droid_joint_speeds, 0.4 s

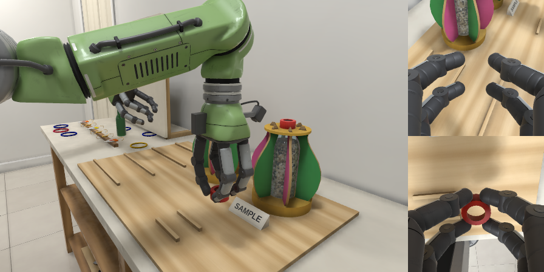R joints 23 -25 78 53 130 134 -149, 438 -353 860, 0 -1 -100, -24 -97 1, 6, tips 19 -10 145, 18 12 146, -18 14 146, -18 -13 146. L joints 6 -5 54 50 91 -106 45, 573 38 915, 21 -82 -53, -97 -25 0, 23, tips 18 20 146, 18 -19 146, -18 -20 146, -18 20 146. Torso joints 703. Base. Camera 117 -607 1066, 71 65 -27, 67 -74 1

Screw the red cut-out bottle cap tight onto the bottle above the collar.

[-0.41, 0.57, 0.05, -0.51, -0.15, 0.22, -0.19, 1.00, 0.000, 0.000, 0.000, 0.000, 0.000, 0.000, 0.000, 0.000, 0.000, 0.000, 0.000, 0.000, -0.45, -0.34, 0.03, 0.37, -0.73, 0.98, 0.22, 0.82, 0.000, 0.000, 0.000, 0.000, 0.000, 0.000, 0.000, 0.000, 0.000, 0.000, 0.000, 0.000, 0.015, 0.000, 0.000, 0.000]
